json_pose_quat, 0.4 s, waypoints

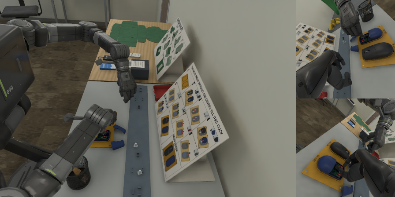R 396 -41 856, 0 7 -100, 0 100 7, 5, tips 15 32 124, 16 61 125, 6 44 74, -10 40 66, -22 39 60. L 467 127 877, 0 0 -100, -38 93 0, 13, tips 18 -27 107, 17 -67 108, 6 -43 74, -10 -40 66, -22 -39 59. Base. Camera 525 -576 1493, 6 76 -65, 100 -2 7
{"right": {"position": [0.396, -0.041, 0.856], "rotation": [0.000, 0.001, -0.999, -0.033], "gripper": 0.005, "thumb": [0.015, 0.032, 0.124], "index": [0.016, 0.061, 0.125], "middle": [0.006, 0.044, 0.074], "ring": [-0.010, 0.040, 0.066], "little": [-0.022, 0.039, 0.060]}, "left": {"position": [0.467, 0.127, 0.877], "rotation": [0.000, 0.192, -0.981, 0.000], "gripper": 0.013, "thumb": [0.018, -0.027, 0.107], "index": [0.017, -0.067, 0.108], "middle": [0.006, -0.043, 0.074], "ring": [-0.010, -0.040, 0.066], "little": [-0.022, -0.039, 0.059]}, "base": [0.000, 0.000, 0.000]}

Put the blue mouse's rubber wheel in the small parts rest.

{"right": {"position": [0.396, -0.043, 0.841], "rotation": [-0.001, -0.004, -1.000, -0.027], "gripper": 0.006, "thumb": [0.015, 0.032, 0.125], "index": [0.015, 0.061, 0.125], "middle": [0.006, 0.043, 0.074], "little": [-0.021, 0.039, 0.060]}, "left": {"rotation": [0.000, 0.192, -0.981, 0.001], "middle": [0.006, -0.044, 0.074], "little": [-0.021, -0.039, 0.059]}}
